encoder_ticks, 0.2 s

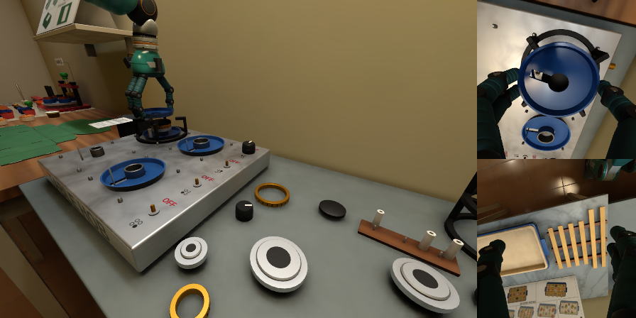R joints -15 89 56 125 -70 115 125, 238 -434 274, 0 0 -100, 0 100 0, 126, tips 0 -75 146, 12 74 147, -12 74 147. L joints 72 100 -78 77 -76 78 11, 392 626 132, -3 5 -100, 95 32 -1, 93, tips 0 59 145, 12 -51 147, -12 -50 147. Torso joints 477. Base. Head 45 26. Camera 173 66 242, 63 64 -44, 71 -71 0
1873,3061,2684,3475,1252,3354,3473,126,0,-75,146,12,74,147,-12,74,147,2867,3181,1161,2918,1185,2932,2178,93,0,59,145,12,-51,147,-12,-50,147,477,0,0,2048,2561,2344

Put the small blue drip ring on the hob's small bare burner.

1872,3052,2688,3473,1248,3360,3466,126,0,-75,146,12,74,147,-12,74,147,2869,3188,1163,2933,1182,2933,2188,78,0,49,146,12,-42,147,-12,-42,147,477,-7,-12,2063,2559,2343
